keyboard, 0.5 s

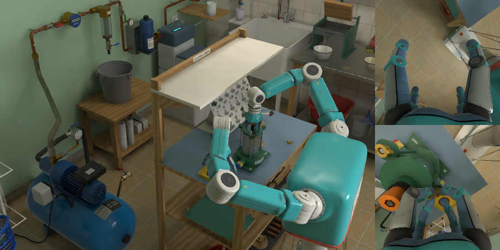R 329 1268 1868, 0 100 0, -62 0 -78, 20, tips 0 -17 123, 16 0 124, 0 17 123, -17 0 123. L 134 1173 1463, 0 100 0, 47 0 88, 126, tips 0 73 123, 73 0 123, 0 -73 123, -73 0 123. Base. Camera 1486, 0 55 84, 100 0 0

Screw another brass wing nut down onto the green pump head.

R> d1 r14 q1 z4 thumb 0 -2 0 index 4 0 0 middle 0 3 0 ring -3 0 0
